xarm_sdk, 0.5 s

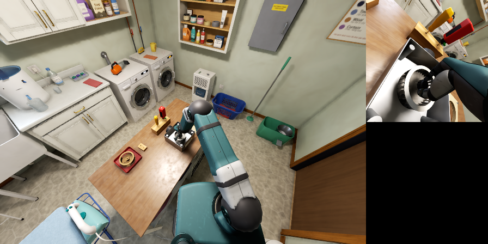R 591 241 76, 4 -18 -98, 79 61 -8, 13, tips 15 26 124, 16 65 125, 7 43 70. Base. Camera 16 178 955, 63 4 -78, 6 -100 0
arm.set_servo_cartesian([591.4, 241.2, 76.0, -175.5, 9.5, 128.5])
arm.set_gripper_position(114)
arm.move_thumb(14.6, 26.2, 124.4)
arm.move_index(15.6, 65.0, 125.3)
arm.move_middle(6.8, 43.2, 69.9)
base.move(0.0, 0.0, 0.0)

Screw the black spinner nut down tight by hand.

arm.set_servo_cartesian([590.9, 238.2, 75.2, -175.7, -21.8, 80.8])
arm.set_gripper_position(0)
arm.move_thumb(15.8, 30.8, 123.3)
arm.move_index(15.6, 60.1, 124.4)
arm.move_middle(6.8, 43.7, 66.0)
